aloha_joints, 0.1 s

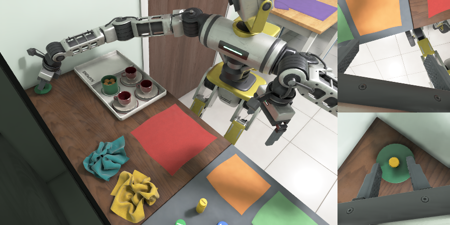R joints 69 57 -65 44 55 -59 42, 563 -648 41, 35 -43 -83, -77 -64 0, 43. L joints 102 60 -71 129 114 -108 34, 303 218 222, 0 0 -100, -63 -78 0, 110. Torso joints 320. Base. Camera 813 236 750, -53 -38 -76, -63 78 5
[1.780, 1.056, -1.246, 2.252, 1.987, -1.890, 0.601, 1.00, 1.200, 0.995, -1.140, 0.760, 0.966, -1.036, 0.729, 0.39, 0.320, 0.000, 0.000, 0.000]

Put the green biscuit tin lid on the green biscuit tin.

[1.781, 1.056, -1.246, 2.252, 1.987, -1.890, 0.601, 1.00, 1.200, 0.954, -1.134, 0.670, 0.973, -0.997, 0.685, 0.39, 0.320, 0.000, 0.000, 0.000]
